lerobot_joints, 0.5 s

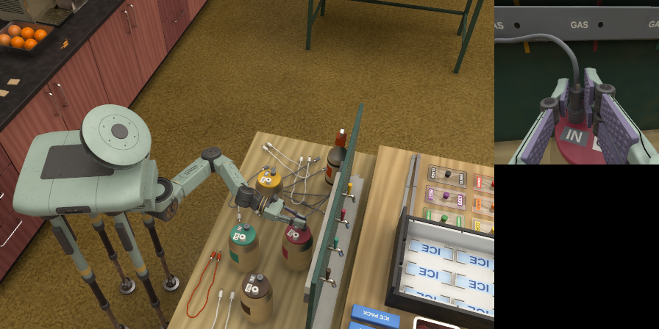R joints -60 80 75 133 151 52 -60, 792 -131 256, 89 -44 -15, -44 -90 0, 17. Torso joints 538. Base. Camera 595 -1219 1822, 0 67 -75, 100 -4 -4
{"j1.pos": -59.8, "j2.pos": 79.8, "j3.pos": 75.2, "j4.pos": 132.7, "j5.pos": 151.3, "j6.pos": 52.3, "j7.pos": -59.5, "grip.pos": 14, "t1.pos": 537.7, "forward.pos": 0.0, "left.pos": 0.0, "turn_left.pos": 0.0}

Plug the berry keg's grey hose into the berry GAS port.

{"j1.pos": -61.2, "j2.pos": 79.7, "j3.pos": 75.5, "j4.pos": 134.2, "j5.pos": 151.4, "j6.pos": 52.3, "j7.pos": -60.0, "grip.pos": 28, "t1.pos": 541.5, "forward.pos": -0.1, "left.pos": 0.2, "turn_left.pos": 0.0}
